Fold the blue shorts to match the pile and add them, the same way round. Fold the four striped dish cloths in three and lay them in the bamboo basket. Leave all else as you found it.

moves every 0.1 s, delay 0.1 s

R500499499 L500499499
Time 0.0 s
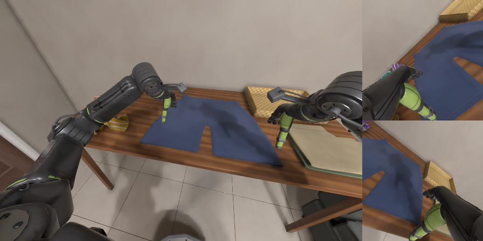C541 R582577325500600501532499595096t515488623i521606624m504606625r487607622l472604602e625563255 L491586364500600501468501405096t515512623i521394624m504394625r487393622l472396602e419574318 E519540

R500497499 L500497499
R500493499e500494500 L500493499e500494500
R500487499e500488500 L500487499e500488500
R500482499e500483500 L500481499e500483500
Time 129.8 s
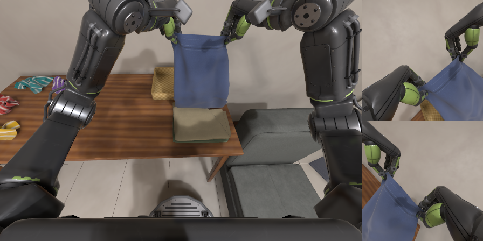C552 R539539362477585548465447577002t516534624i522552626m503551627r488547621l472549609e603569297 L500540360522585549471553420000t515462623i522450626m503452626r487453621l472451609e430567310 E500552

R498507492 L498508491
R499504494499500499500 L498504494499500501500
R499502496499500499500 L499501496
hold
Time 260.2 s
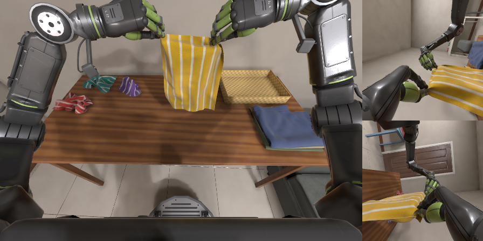C552 R530537354444565551419469450000t514542624i522552626m504549625r487547622l472549609e602565299 L488534354556548568421555527000t516460625i521447627m509448626r487453622l472451610e399572292 E500552

hold
hold
hold
hold
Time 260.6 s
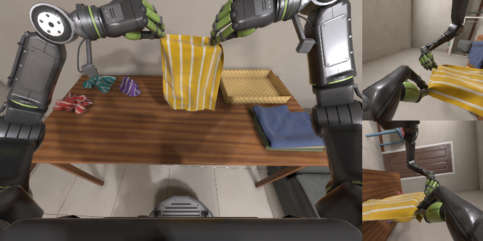C552 R530537354444565551419469450000t514542624i522552626m504549625r487547622l472549609e602565299 L488534354556548568421555527000t516460625i521447627m509448626r487453622l472451610e399572292 E500552

hold
hold
hold
hold
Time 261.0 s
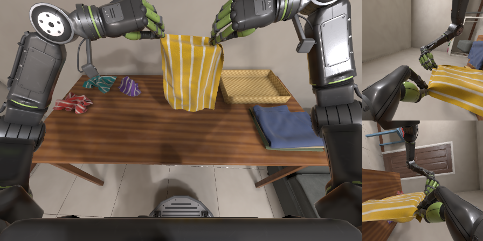C552 R530537354444565551419469450000t514542624i522552626m504549625r487547622l472549609e602565299 L488534354556548568421555527000t516460625i521447627m509448626r487453622l472451610e399572292 E500552

hold
hold
hold
hold
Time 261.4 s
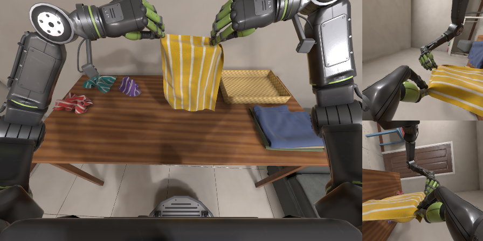C552 R530537354444565551419469450000t514542624i522552626m504549625r487547622l472549609e602565299 L488534354556548568421555527000t516460625i521447627m509448626r487453622l472451610e399572292 E500552

hold
hold
hold
hold
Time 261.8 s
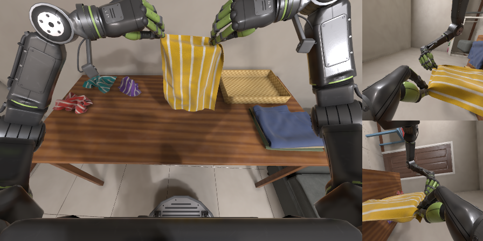C552 R530537354444565551419469450000t514542624i522552626m504549625r487547622l472549609e602565299 L488534354556548568421555527000t516460625i521447627m509448626r487453622l472451610e399572292 E500552

hold
hold
R500500501 L500501502
R500502505 L500503506
R499505511 L500506511500500501500
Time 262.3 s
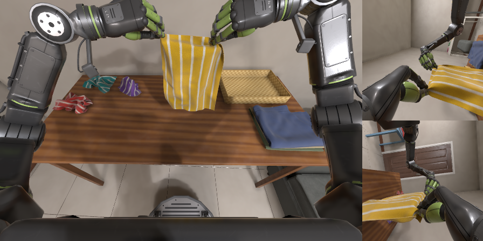C552 R530538354444565551419469450000t514542624i522552626m504549625r487547622l472549609e602565299 L488534354556548568421555527000t516460625i521447627m509448626r487453622l472451610e399572293 E500552

R499507516500501500500 L500508515
R499509519501502499500 L500510518500500501500
R500510519 L500511519500500501500
R500511518501501500500 L500512518500500502500
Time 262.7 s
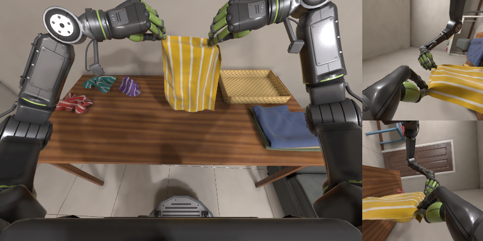C552 R530541361445565552418469451000t514542624i522552626m504549625r487547622l472549609e599565301 L488538361555549568420554526000t516460625i521447627m509448626r487453622l472451610e402573294 E500552

R500511517500501500500 L500512517
R500512517500502500500 L500512517500499501500
R500512516501502499500 L500513517500499501500
R500513516 L500514516500500502500
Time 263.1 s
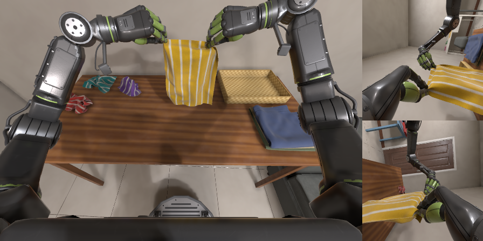C552 R530546369445565553418469452000t514542624i522552626m504549625r487547622l472549609e596565303 L488544369554550568419553526000t516460625i521447627m509448626r487453622l472451610e406575297 E500552

R500512516501501500500 L500514515
R500513515500502500500 L500514515500500501500
R500514514 L500514515500500501500
R500515514501501499500 L500514514500500502500
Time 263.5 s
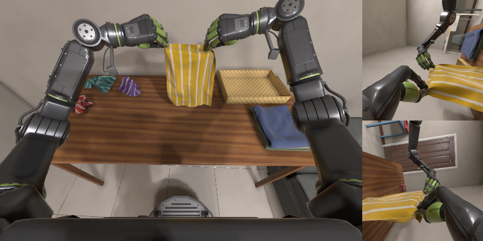C552 R530552377447565554416470454000t514542624i522552626m504549625r487547622l472549609e593566304 L488551377553551567418551526000t516460625i521447627m509448626r487453622l472451610e411577299 E500552

R500515514 L500515514
R500517515 L500517515
R500519516 L500520516
R500520515 L500520516
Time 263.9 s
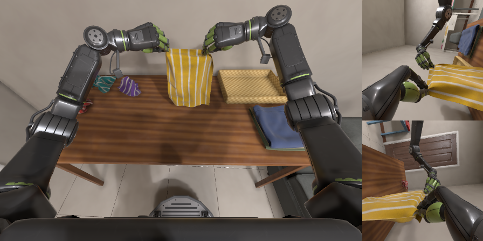C552 R530560384448565555416471454000t514542624i522552626m504549625r487547622l472549609e588566306 L488558384553552567417550526000t516460625i521447627m509448626r487453622l472451610e415578300 E500552

R500519513 L500519513e509502504
R500516509 L500516509
R500512504 L500513504500499500500
R500509495i496472485 L500509495
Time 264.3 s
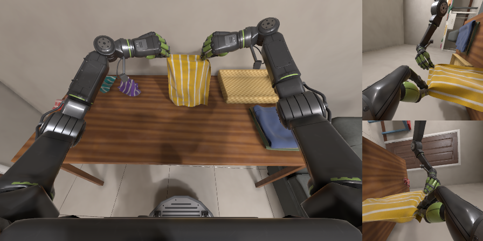C552 R530568390448565555416471454000t514542624i522552626m504549626r487547622l472549609e584566308 L488566390552552567417550526000t516460625i521447627m509448626r487453622l472451610e419580301 E500552

R500507487e511512493 L500506487
R501504479e518517488 L499504479
R500503473e520519485 L500504474
R500504471 L499504472
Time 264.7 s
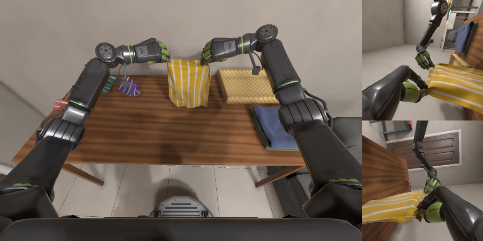C552 R530572386448565555416471455000t514542624i522551626m504549626r487547622l472549609e588571304 L488570386552552568417550525000t516460625i521447627m509448626r487453622l472451610e416584298 E500552

R499504471 L500503471
R499505473 L500505473
R500505475 L500505476
R500506477 L500505477
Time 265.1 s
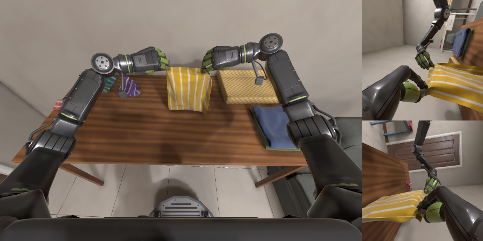C552 R530574374448565556415472455000t514542624i522551626m504549626r487547622l472549609e597580298 L488573374552552568417550525000t516460625i521447627m509448626r487453622l472451610e409589291 E500552

R500506477 L500506477
R500506477 L499507477
R500507478 L499507478
R500509479499500500500 L500508479499501500500e489503487
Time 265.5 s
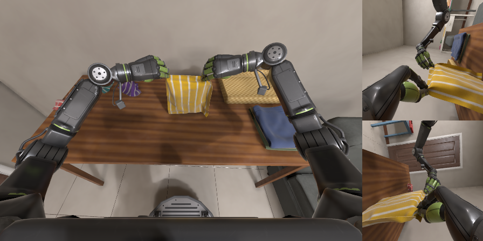C552 R530577365448565556415471455000t514542624i522551626m504549626r487547622l472549609e602585291 L487576365552552568417550525000t516460625i521447627m509448626r487453622l472451610e403592285 E500552

R500510480498500500500 L500510480498501500500
R500511481498500500500 L500512481498500500500
R499512481498500501500 L500512482498500500500
R500514482498500501500e509506487 L500514482498500500500
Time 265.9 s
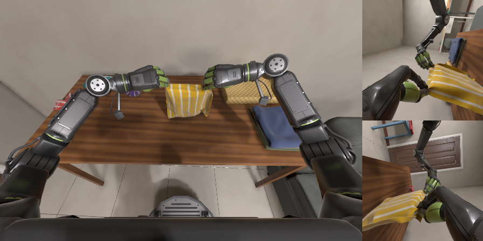C552 R530582356448566554415471456000t514542624i522551626m504549626r487547622l472549609e606589285 L487580356552554566417550525000t516460625i521447627m509448626r487453622l472451610e399593279 E500552

R500515482497499500500 L500515482498500500500
R500516483 L500516483498500500500
R499516483498499500500 L500516483498501500500
R500517483498500500500 L499517483498501500500
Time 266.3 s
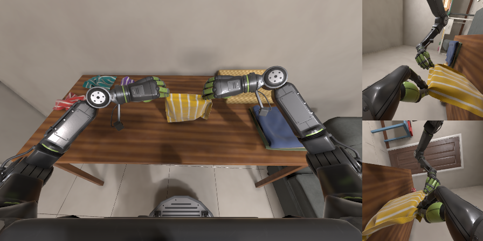C552 R530589349448568552416469456000t514542624i522551626m504549626r487547622l472549609e610592279 L487587349552555565417551523000t516460625i521447627m509448626r487453622l472451610e396596273 E500552

R500516483497500500500 L499516483498500500500
R500516483497500500500 L500516483497500500500
R500516484497500500500 L500516484497500500500
R500516484497500500500 L500515484497500500500
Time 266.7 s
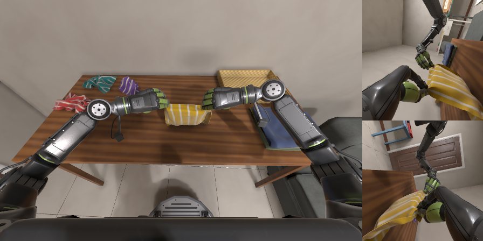C552 R530596342448570549416467458000t514542624i522551626m504549626r487547622l472549609e613595273 L487595342552558563417552521000t516460625i521447627m509448626r487453622l472451610e393598266 E500552

R500515483496500500500 L500515484496500500500
R500515483496500500500 L500516484495500500500e494498489
R500515484496500500500 L500516483496500500500
R500516484496500500500 L499516484496500500500
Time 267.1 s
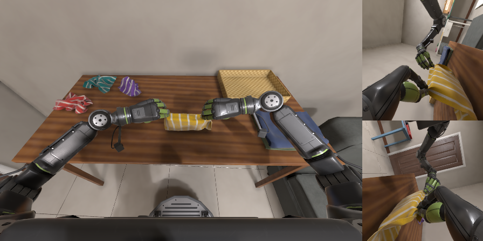C552 R530604335448572546416465460000t514542624i522551626m504549626r487547622l472549609e615597267 L487602336552561559417553518000t516460625i521447627m509448626r487453622l472451610e391599261 E500552

R500516484496500500500 L499516484496500500500
R500516485496499500500 L500516484496500500500
R500516485496499500500 L500516485496500500500
R500516485496500500500 L500516486496501501500
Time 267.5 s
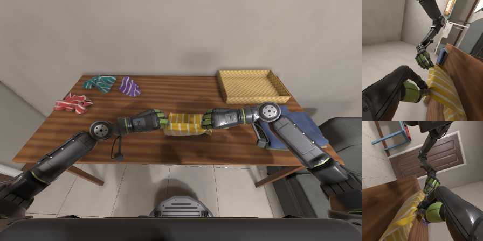C552 R530611329448575541416462461000t514542624i522551626m504549626r487547622l472549609e616599262 L487610329552565556417554515000t516460625i521447627m509448626r487453622l472451610e389599255 E500552

R500515486496500500500 L500514486496501501500
R499511489497500500500 L500511489497500500500
R499507493 L500507493
R500503497499500500500 L500503496499500500500
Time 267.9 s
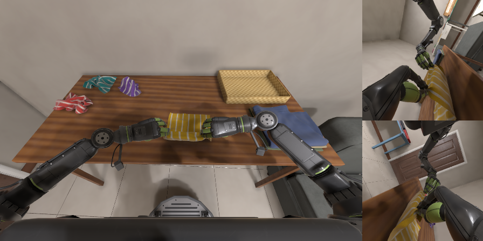C552 R529618323448577537416460464000t514542624i522551626m504549626r487547622l472549609e617600258 L487616324552568552417554513000t516460625i521447627m509448626r487453622l472451610e389600252 E500552

hold
L499499500
hold
hold
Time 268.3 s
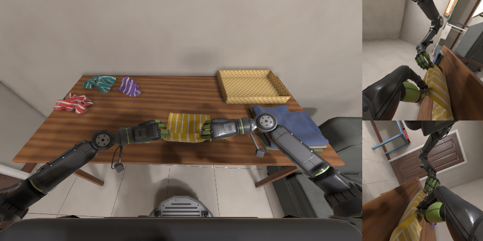C552 R529619323448577536416460464000t514542624i522551626m504549626r487547622l472549609e617600257 L487617323552568551417554512000t516460625i521447627m509448626r487453622l472451610e389600251 E500552

hold
R500501502499500500500 L501501502499500500500
R501503505496500500500 L501504506496500500500
R502508510493500500500 L502509512492500500500
R502512515490500500500 L502512517490500500500
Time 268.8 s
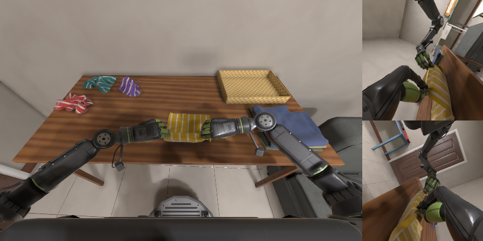C552 R530620324448578534416459465000t514542624i522551626m504549626r487547622l472549609e616601258 L487618324552569550417555511000t516460625i521447627m509448626r487453622l472451610e390601252 E500552

R502514518488500500500 L502514519488500500500
R503514518488500499500 L502515519488499500500
R503514517488500499500 L502516519488499501500
R502514517488501498500 L503516519487500502500
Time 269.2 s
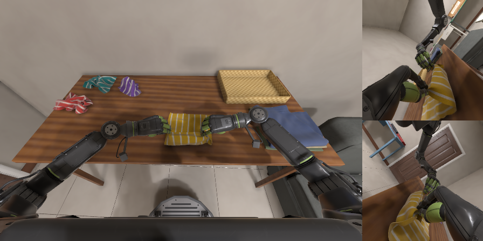C552 R531626331448583521416454472000t514543624i522551626m504549626r487547622l472549609e611602265 L488625332552577537417556501000t516460625i521447627m509448626r487453622l472451610e395603259 E500552

R502515517488501497500 L503516519487500502500
R502516517488501497500 L503517518487499503500
R502515516488501497500 L502517517488499503500
R501514514490500497500 L502515516489499503500
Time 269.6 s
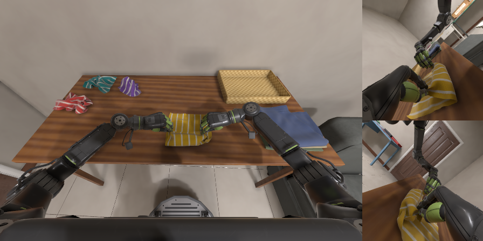C552 R532633338450587505414452482000t514543624i522551626m504550626r487547622l472549609e604603274 L489633339549584522415552490000t516460625i521447626m509448626r487453622l472451610e401605269 E500552

R501510510493500497500 L501511511491500503500
R500506505495500498500 L501506507494500502500
R501502502 L500502503
hold
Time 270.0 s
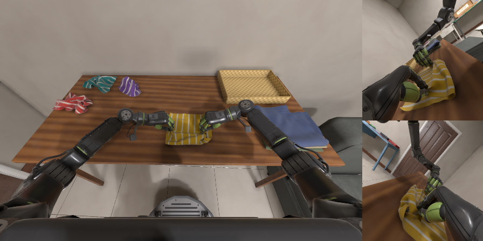C552 R532638342453588494413453488000t514544624i522551626m504550626r487547622l472549609e598602280 L490639344546588510414547483000t516460625i521447626m509448626r487453622l472451610e407604275 E500552

R500499499
hold
hold
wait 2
R499499500
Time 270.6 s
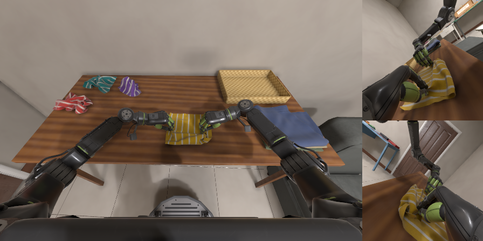C552 R532639342454588494412453488000t514544623i522551626m504550626r487547622l472549609e598602281 L490639345546588510414547482000t516460625i521447626m509448626r487453622l472451610e407604275 E500552

hold
hold
hold
R500498498501501498500e505497500
R500497498502501496500 L501497498501500500500
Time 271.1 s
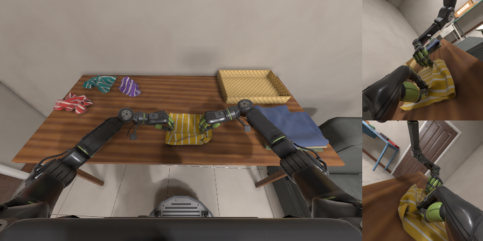C552 R532639343454588494412453488000t514544623i522551626m504550626r487547622l472549609e597602281 L490639345546588510414547482000t516460625i521447626m509448626r487453622l472451610e407604275 E500552

R500495497504502494500 L501495497502500500500
R500493497506502491500 L501495497503500500500e496497500
R500492496507502489500 L501494497503500500500
R500492497507503489500t507537476i496477487 L501493497503500500500
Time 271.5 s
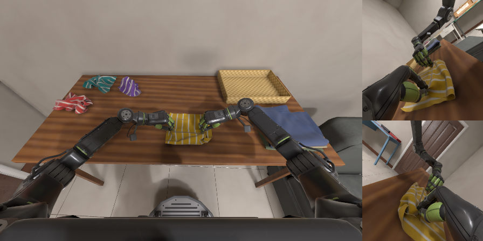C552 R532637342462592500408462488000t515548622i522547625m504551627r487547622l472549609e602600280 L490637344546588512414548484000t516460625i521447626m509448626r487453622l472451610e406604275 E500552

R499492497508503489500t507534477 L502494497503500500500
R500492496508503489500 L502494497503500500500
R500492496507503489500 L501494497503500500500
R499493497507503489500 L501493497503500500500
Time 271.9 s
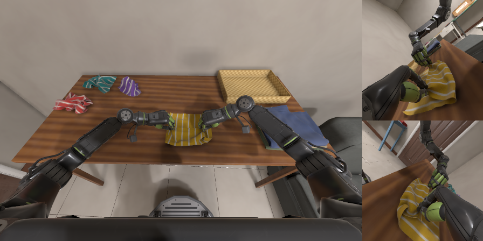C552 R533634341478597512403480489000t513551621i522547624m504553628r487547622l472549609e607596279 L491635343546587516414548486000t516460625i521447626m509448626r487453622l472451610e404603274 E500552

R499493497507503488500 L501494497503499500500
R500493496507503488500 L501494497503500500500
R500492496507503489500 L502494497503500500500
R499493497507502489500 L502493496503500500500
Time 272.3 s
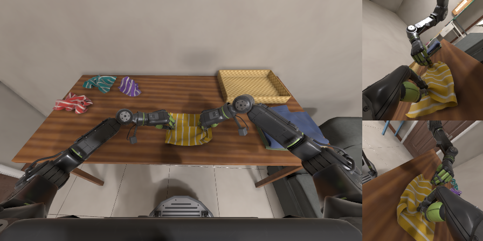C552 R533632341496597523400498493000t513551621i522546624m504553628r487547622l472549609e609593279 L491633343546587520414549488000t516460625i521447626m509448626r487453622l472451610e403603273 E500552

R499494497507502489500 L502494496503500500500
R499494497507503489500 L501495497503500500500
R500495497505502492500 L501496498502500500500
R500496498503501495500 L500497498501500500500
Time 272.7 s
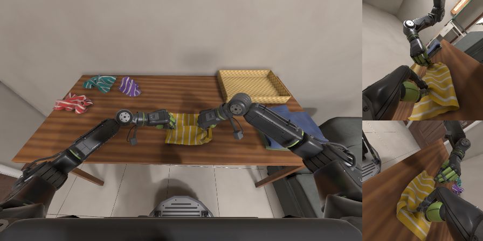C552 R534629340513594533401515497000t513551621i522546624m503554628r487547622l472549609e609591281 L492631342546586524414549490000t516460625i521447626m509448626r487453622l472451610e402603272 E500552

L500497499501500500500
L500498499
hold
hold
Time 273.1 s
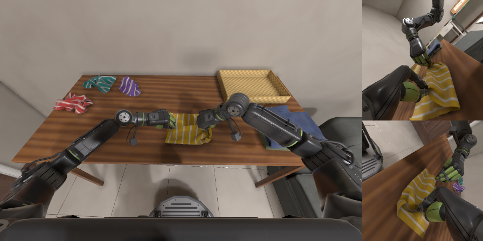C552 R534629340518592535402519499000t513551621i522546624m503554628r487547622l472549609e608591282 L492630341546585525413549491000t516460625i521447626m509448626r487453622l472451610e402602272 E500552

R500500501 L500500500499500500500
R500501504 L500502502
R500502508499500500500 L500504504497500500500
R500503511498500500500 L500505506496500500500
R499505511 L500507507496500500500
